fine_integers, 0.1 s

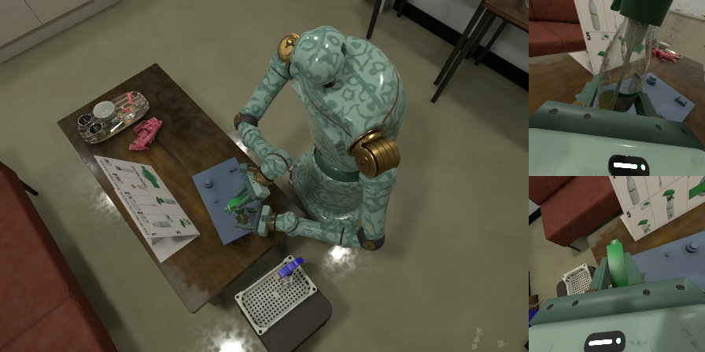R 547 83 776, 77 2 -64, -8 -99 -13, 26. L 561 76 611, 77 -62 -18, -63 -78 0, 56. Base. Camera 632 549 1866, -17 -42 -89, -89 45 -4
54716,8253,77628,-27612,2000,-12958,2639,56053,7585,61065,20110,-7070,16739,5596,0,0,0

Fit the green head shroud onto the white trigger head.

54823,8416,77309,-28489,1320,-13271,0,56015,7555,60996,20165,-7149,16762,4649,0,3,0
